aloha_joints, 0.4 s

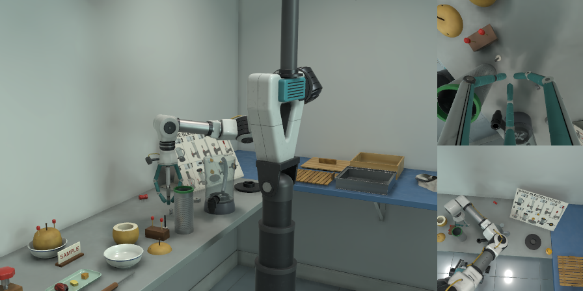R joints 54 22 -64 92 -123 100 -73, 477 2 102, 0 0 -100, 67 -75 0, 20, tips 0 -17 200, 14 8 200, -14 8 200. Torso joints 465. Base. Camera -772 1390 716, 58 -79 -21, -81 -59 0
[0.950, 0.386, -1.124, 1.604, -2.149, 1.741, -1.266, 0.12, 0.000, -0.017, 0.200, 0.014, 0.008, 0.200, -0.014, 0.008, 0.200, 0.465, 0.000, 0.000, 0.000]

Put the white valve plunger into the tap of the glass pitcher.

[0.976, 0.299, -1.219, 1.581, -2.148, 1.706, -1.496, 0.11, 0.000, -0.017, 0.200, 0.014, 0.008, 0.200, -0.014, 0.008, 0.200, 0.465, 0.000, 0.000, 0.000]
